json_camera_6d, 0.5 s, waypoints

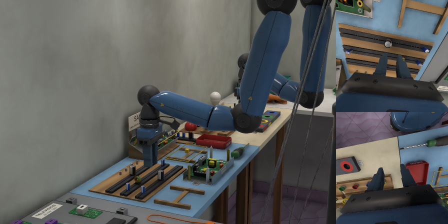R 326 11 2128, 0 97 24, -42 22 -88, 45. L -58 166 1680, 2 97 24, -43 23 -87, 27. Base. Camera 650, -1 -97 -24
{"right": {"position": [0.326, 0.011, 2.128], "rotation": [0.906, 0.097, -0.411, -0.423, 0.220, -0.879], "gripper": 0.045}, "left": {"position": [-0.058, 0.166, 1.680], "rotation": [0.901, 0.092, -0.423, -0.433, 0.227, -0.872], "gripper": 0.027}, "base": [0.000, 0.000, 0.000]}

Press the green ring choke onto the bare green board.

{"right": {"position": [0.326, 0.011, 2.128], "rotation": [0.906, 0.097, -0.411, -0.423, 0.220, -0.879], "gripper": 0.045}, "left": {"position": [-0.102, 0.186, 1.657], "rotation": [0.906, 0.096, -0.413, -0.424, 0.226, -0.877], "gripper": 0.027}, "base": [0.000, 0.000, 0.000]}
